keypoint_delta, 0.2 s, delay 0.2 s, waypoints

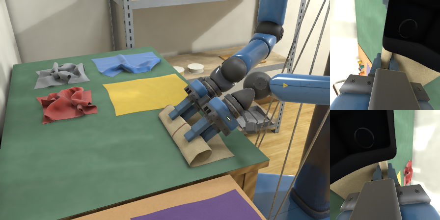R 25 485 783, -77 57 -28, -54 -82 -19, 18. L 67 483 668, -77 57 -27, 54 82 19, 23. Base. Camera 1312, -1 50 86, 100 2 0

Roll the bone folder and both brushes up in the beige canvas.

R495499499496496499503506501 L495500498497494499503503501 B500500500
